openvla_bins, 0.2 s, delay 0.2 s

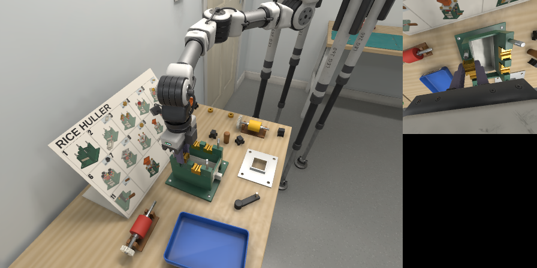R -55 64 621, 3 72 70, 42 -64 64, 24. Base. Camera 614, -2 -72 -69

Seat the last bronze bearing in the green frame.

128 135 135 128 128 128 0 128 128 128
